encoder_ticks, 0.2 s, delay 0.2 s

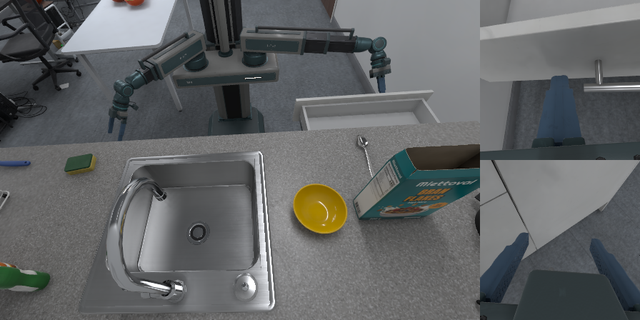R joints 40 4 23 0 -48 0, 497 -550 45, 51 -44 -74, -65 -76 0, 80. L joints 77 92 102 41 -70 98, 350 792 53, 68 19 -71, 10 -98 -16, 0. Torso joints 493. Camera 1213 125 836, -55 -5 -83, 1 100 -7
2507,4,23,2045,1503,2049,80,2920,92,102,2517,1249,3162,0,493

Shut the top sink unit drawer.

2507,4,23,2045,1505,2049,80,2921,91,102,2520,1250,3160,0,488
